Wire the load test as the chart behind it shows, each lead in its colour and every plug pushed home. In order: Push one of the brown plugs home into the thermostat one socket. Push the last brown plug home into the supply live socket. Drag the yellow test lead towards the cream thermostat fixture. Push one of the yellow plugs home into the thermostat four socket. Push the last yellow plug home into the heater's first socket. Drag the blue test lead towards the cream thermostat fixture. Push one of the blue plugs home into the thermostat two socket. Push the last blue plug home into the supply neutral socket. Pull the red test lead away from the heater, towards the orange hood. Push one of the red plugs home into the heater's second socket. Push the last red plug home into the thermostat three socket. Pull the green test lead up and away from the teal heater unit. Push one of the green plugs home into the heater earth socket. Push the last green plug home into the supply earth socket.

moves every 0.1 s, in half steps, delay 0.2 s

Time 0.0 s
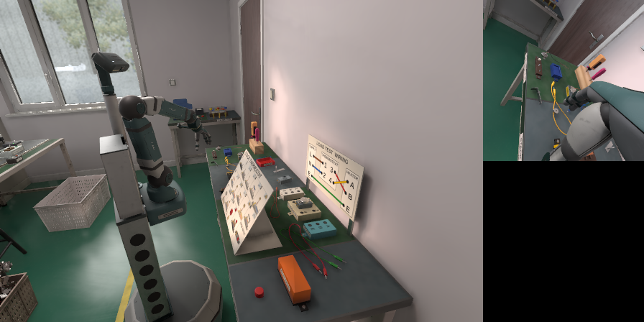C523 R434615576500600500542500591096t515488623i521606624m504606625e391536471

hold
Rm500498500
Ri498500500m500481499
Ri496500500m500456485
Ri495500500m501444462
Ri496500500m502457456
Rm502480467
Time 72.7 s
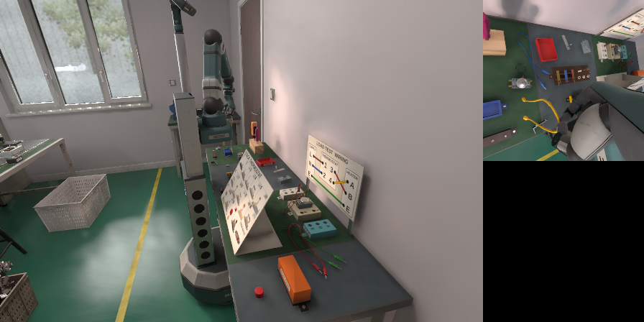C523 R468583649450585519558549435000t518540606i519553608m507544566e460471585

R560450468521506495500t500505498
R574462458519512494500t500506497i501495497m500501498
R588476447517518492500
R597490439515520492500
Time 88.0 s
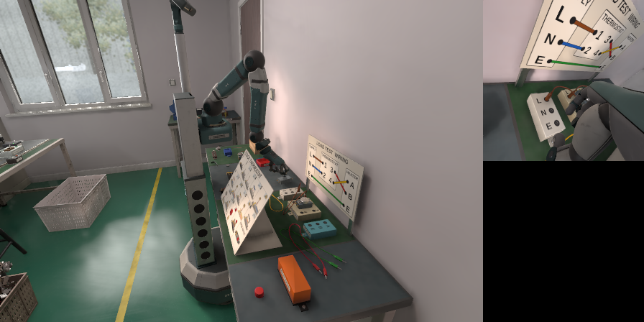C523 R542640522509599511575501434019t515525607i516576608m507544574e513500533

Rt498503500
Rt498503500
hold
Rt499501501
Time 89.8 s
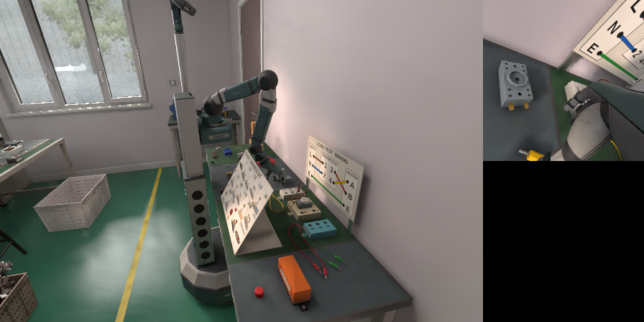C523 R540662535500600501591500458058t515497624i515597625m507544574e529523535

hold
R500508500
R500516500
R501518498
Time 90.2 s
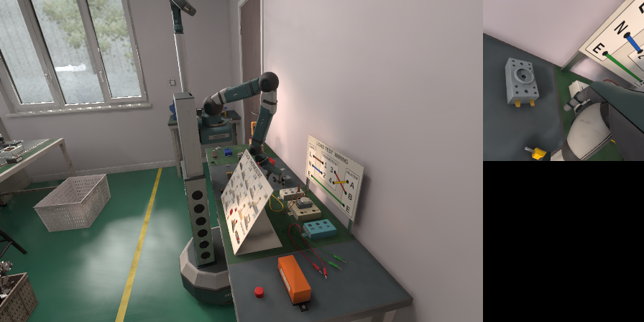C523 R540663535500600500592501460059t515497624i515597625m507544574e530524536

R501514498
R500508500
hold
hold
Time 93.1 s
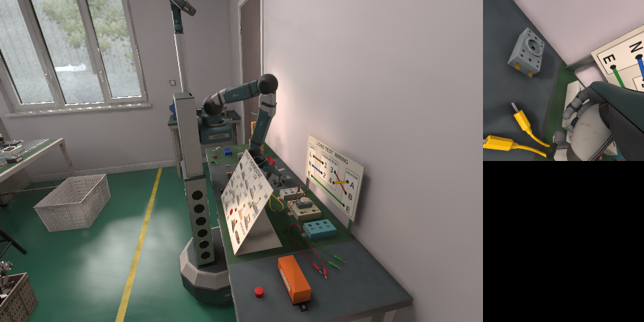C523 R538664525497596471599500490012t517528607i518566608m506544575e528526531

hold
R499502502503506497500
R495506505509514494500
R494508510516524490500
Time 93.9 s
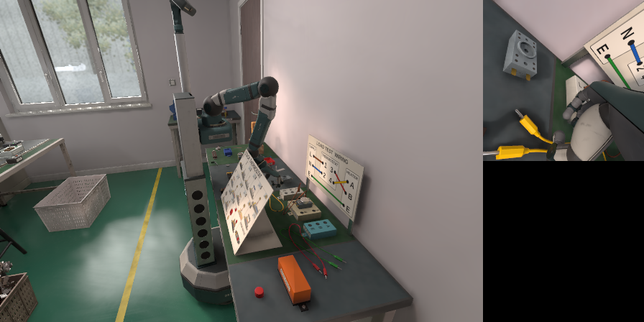C523 R537666528501599484596495471012t517528607i518566608m506544575e529529530

R490516519531542483500
R488516519531540483500
R488514519531540483500
R490514517529536483500
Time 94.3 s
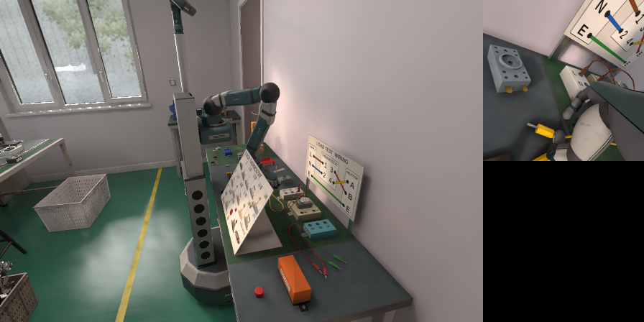C523 R535669532512599505581493442012t517528607i518566608m506544575e530536529

R491516516525532486500
R493516512520524489500t500497500
R496510507512516491500
R497504503
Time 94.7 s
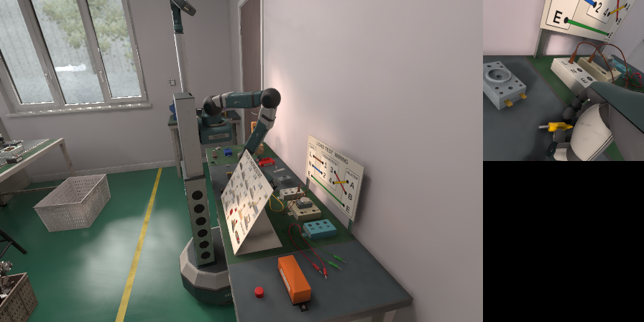C523 R534671537526594520563499423011t518529606i518566608m506544575e532542529

R497504503502502500500
Ri499500500
hold
Rt500503501i500495500
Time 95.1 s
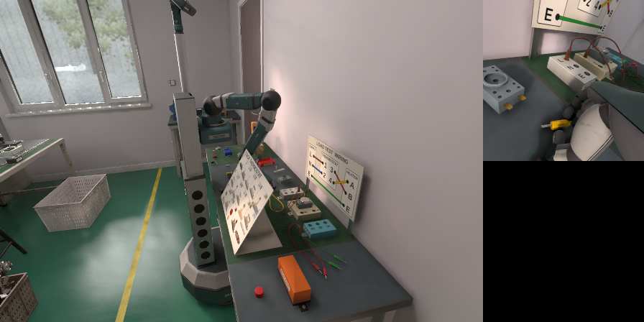C523 R533672537530593523559500419013t517527606i518567608m506544575e532545529

Rt500504501
hold
Rt500503500i501495500
Rt500503500i501495500
hold
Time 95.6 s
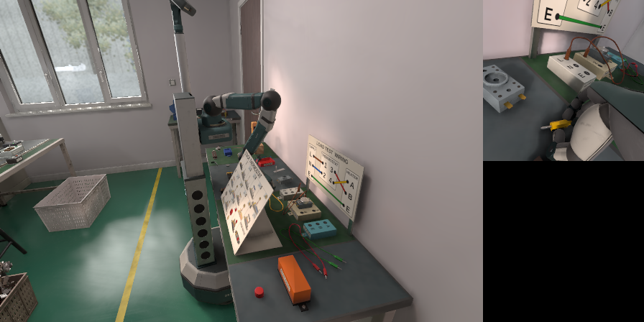C523 R533672537530593523559501419009t518529607i518563608m506544575e532545529

Rt499498500i500495500
Ri500495500
hold
Ri500496500
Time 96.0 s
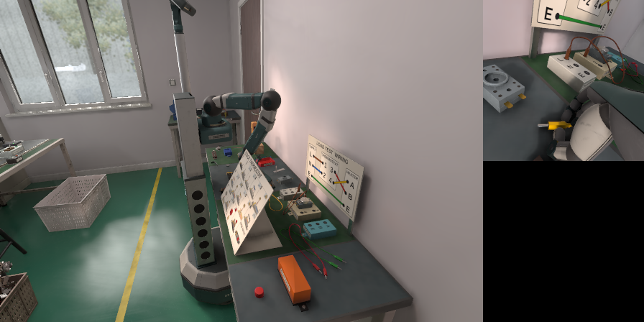C523 R533672537530593523559501419006t518530606i519559608m506544575e532545529

Ri500496500
Ri500496500
Rt500501500i500499500m500500499
Rt500504499i501498499m500500497
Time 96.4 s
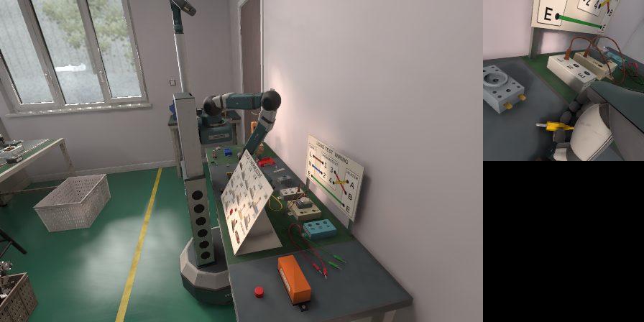C523 R533672537530593523559501419005t518529606i519555608m507544575e532545529

Ri501498498
Rt500505498i501497498m500500497
R502502500t499504499i500496499m500500497
Ri500496499m500500497
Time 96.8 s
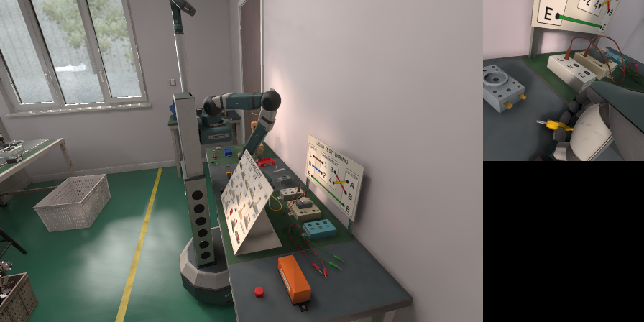C523 R533672537530593523559501419003t518531606i519554607m507544572e532545529

hold
Rm500500497
hold
hold
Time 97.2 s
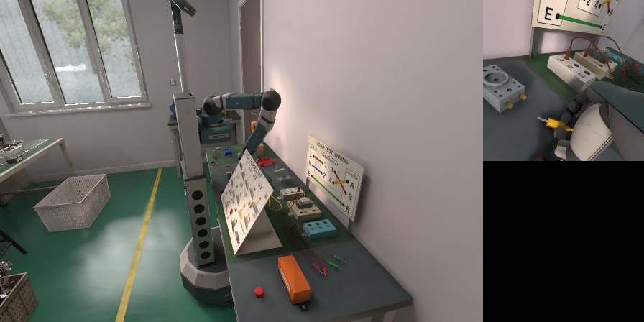C523 R533672538530593523559501419001t519533606i519554607m507544569e532545529

Rm500500497
hold
hold
Rm500501498
hold
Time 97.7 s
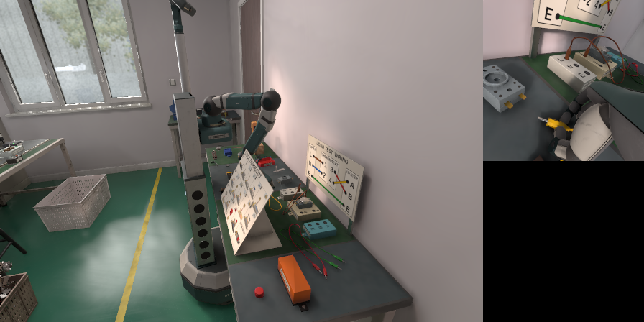C523 R533672538530593523559501419001t519533606i519554608m507544565e532545529

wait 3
R505502497503504495500
R511502493506512488500
R518502490512522479500
R524502486516528472500
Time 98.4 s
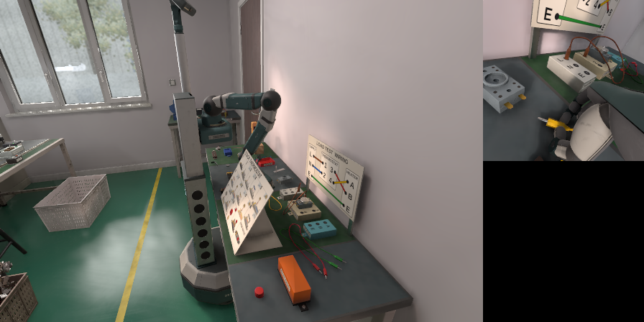C523 R533672538530592523559501419001t518533606i519554608m507545563e532545529

R525502486517530465500
R523502484516528461500
R518502488515524459500
R511504493514520462500
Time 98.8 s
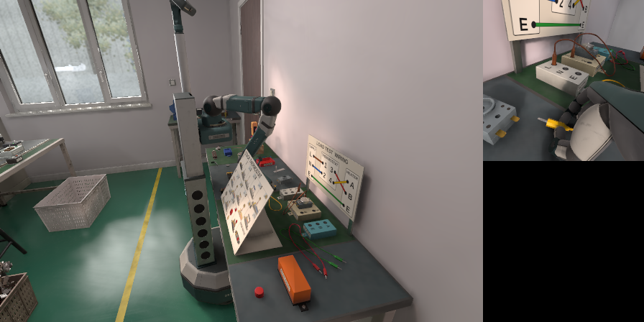C523 R538671535553581525542500409001t518533607i519554608m507545563e532552528

R505504497509514469500
R501504498505508478500
R502504500504504489500
hold
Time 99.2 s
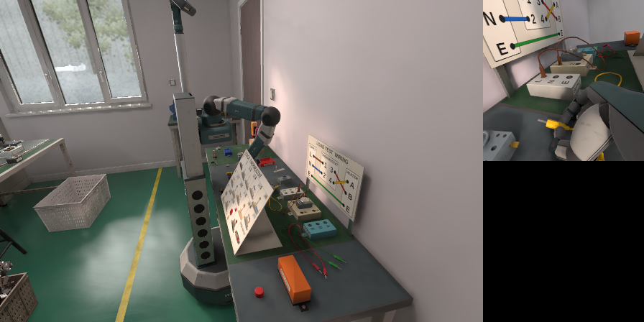C523 R542671533576561522527500404001t518533607i519554608m507545563e532565528

hold
R500488502t499503497i501494497
R502468500500500502500t500506496i502492495
R510444489492496508500
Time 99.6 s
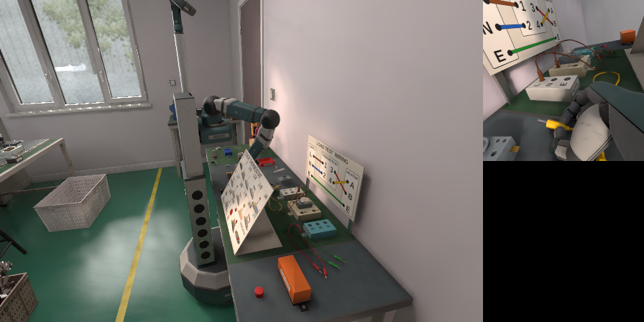C523 R542670533579557521526500403001t518533607i519554608m506544562e531567528

R517432476482492519500t499503497i501494497
R531432458470484530500t499501498i499495498
R543436445462476540500
R547438438458470547500
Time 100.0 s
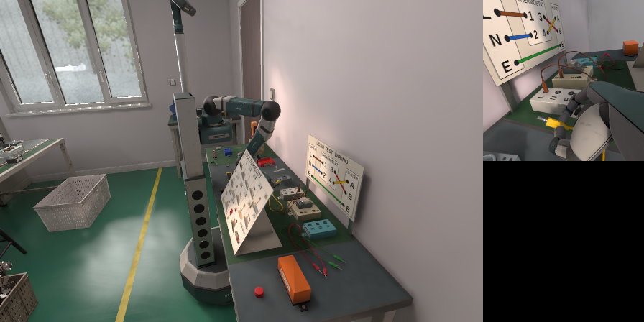C523 R543660530574564519528496404001t518534607i520554608m507545563e531553526

R549440435458466547500t500503498i501495497
R550442433459462544500t500504497i501494496
R551446429457460543500t500505497i502493496
R547452421456458539500t500505496i502492495
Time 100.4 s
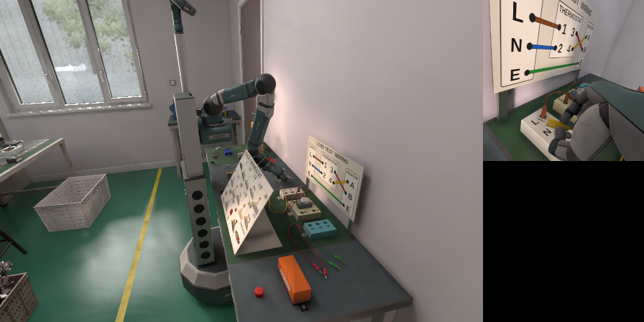C523 R552648517547588509552481416001t518533606i519554608m507545563e523522526

R542458414453458538500t500506496i502491495
R534466408450460532500t500507495i501490494
R525476404447462529500
R516484402446466525500
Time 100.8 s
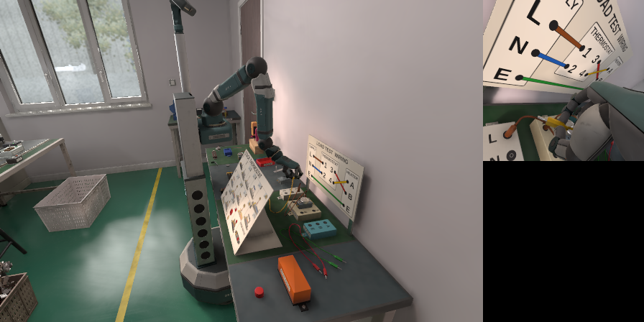C523 R561638500519597488579478443001t519534606i521554608m507545563e514506527

R508490404445470521500
R505496406445472521500
R504500411447474520500
R503512425453478519500
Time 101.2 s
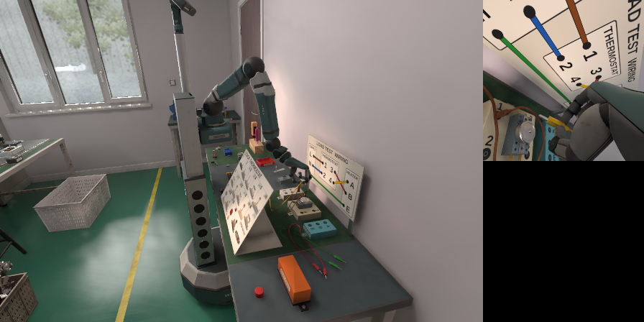C523 R565634480508591459593478471000t519534606i519554608m507545563e512507522

R501526442460484515500
R499538467476490510500
R495546489487496505500t499505497i502491495
R494548499494498501500t499504497i502492495
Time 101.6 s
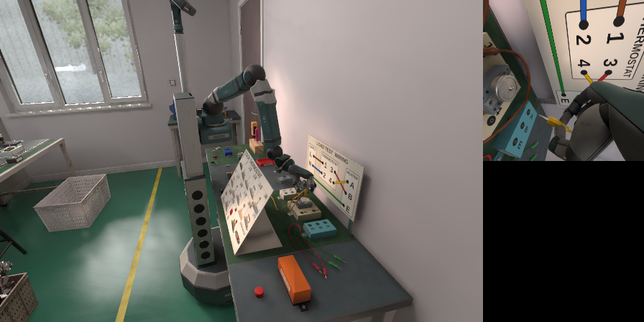C523 R565635460506569428599488497000t519534606i519554608m507545563e513516516

R495546503t498500499i501495497m500500499
R497540505
R497532505
R499518502498500500500t499502498
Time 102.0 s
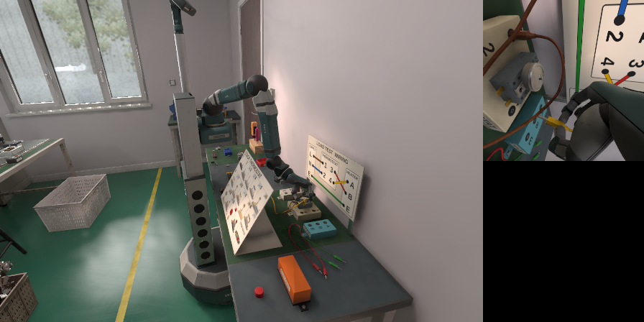C523 R564645459506565424600490500001t519534607i521554608m507545563e515526512

hold
R499500502500500500500
hold
R500502502
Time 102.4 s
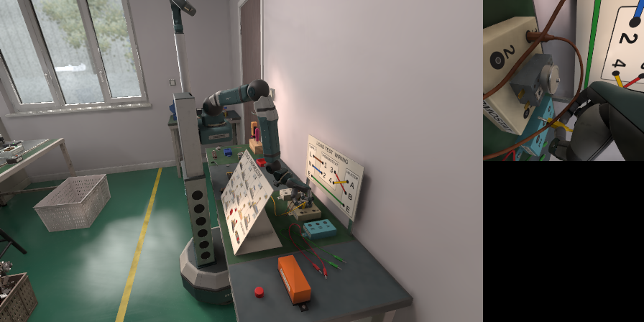C523 R564650459506564424600490500001t518533606i520554608m507545562e516530511

R501510504497500497500
R499516506495498495500
R497514505
R499504502498500499500
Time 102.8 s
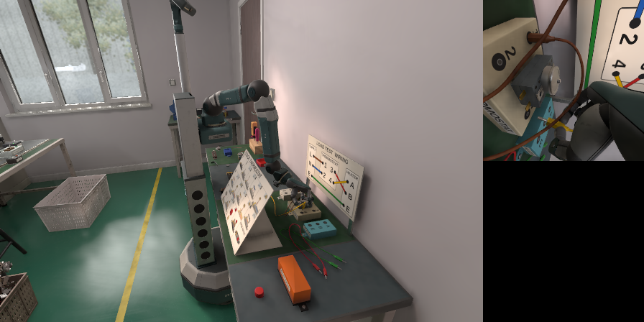C523 R564650460507564423599489500001t518533606i520554608m507545562e516531511

hold
hold
R502506500500500498500
R502510500
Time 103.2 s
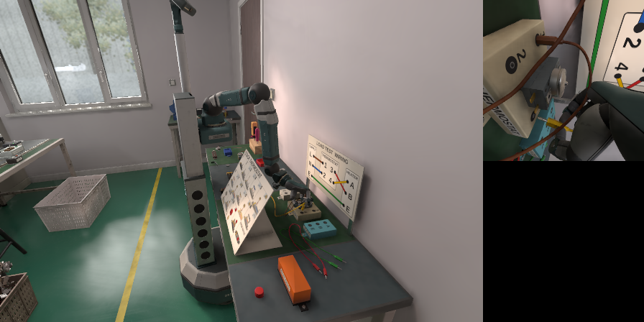C523 R564652460508562422599488501001t518533606i520554608m507545562e517534511

R500508500500500498500
R500504498
R500506500
R500506500
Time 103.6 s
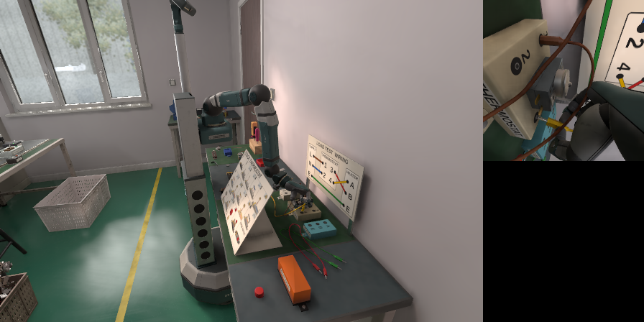C523 R564653460509562422599487501001t518533606i520554608m507545562e517535511

R500506502
R498506500
hold
R500502500t500502498
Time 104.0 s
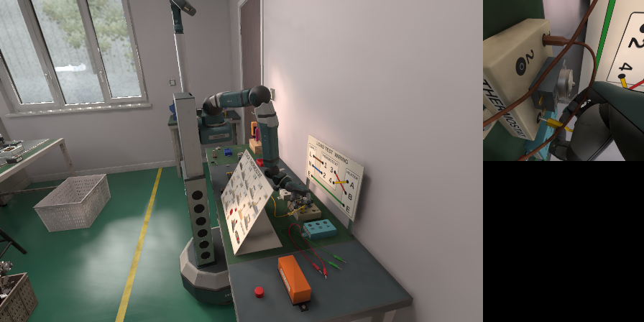C523 R564655460509562422599486500001t518533606i520554608m507545562e518537511

Rt501503498i501494497m500500501
Rt501504497i501493496
Rt501506497i501491495
R499502504t501507496i501490494
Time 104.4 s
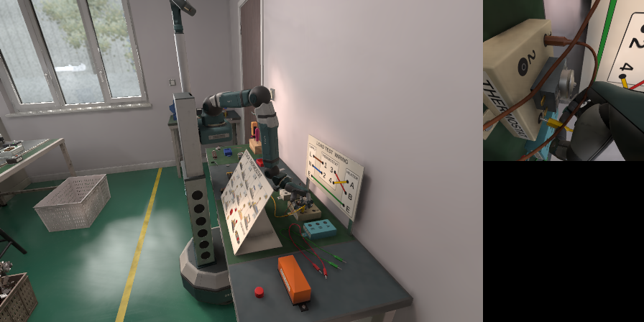C523 R564655460509561422599486500001t518533606i520554608m507545562e518537511

R498500509
R498500511
R500500510500498498500
R500500510
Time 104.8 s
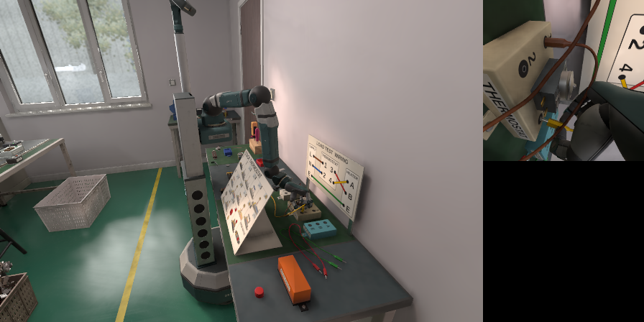C523 R564655461509562422599486501001t517534607i519554608m507545563e518536511

R500502508
R499504504504502499500
R500506502510504500500
R500506500515506501500
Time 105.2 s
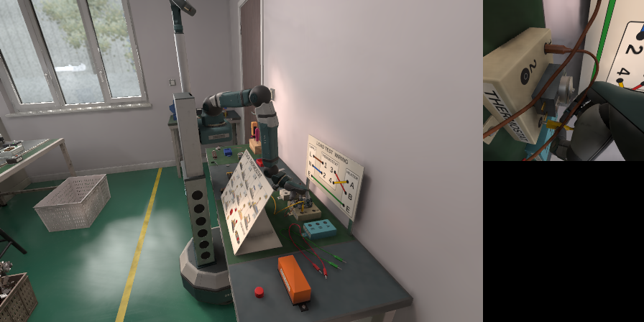C523 R564655463510561422599486502001t517534607i519554608m507545563e518536511

R500506500516506500500
R500506500516508500500
R500506500514508499500
R500504500510504500500t502510494i503488493
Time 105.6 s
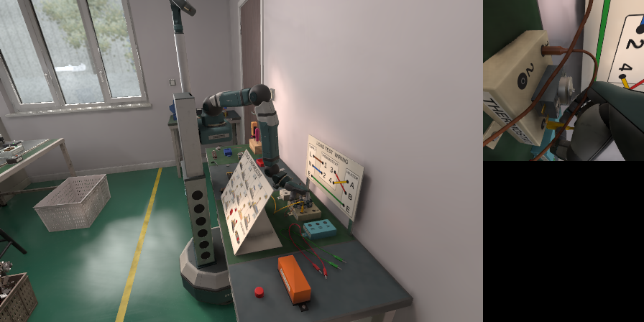C523 R564656463507568427599486497001t517534607i519554608m507545563e518535511

hold
hold
hold
hold
